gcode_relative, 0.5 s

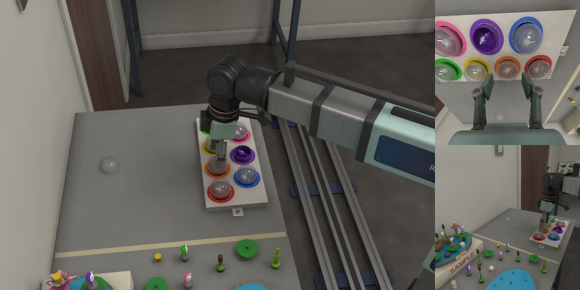R 178 -609 63, 7 -7 -100, 65 76 0, 56. Base. Camera 720 -101 861, -51 -48 -72, -68 73 0

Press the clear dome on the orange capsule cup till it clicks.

G91 G1 X0.0 Y0.0 Z3.3 A1.4 B1.6 C0.1 S0.0
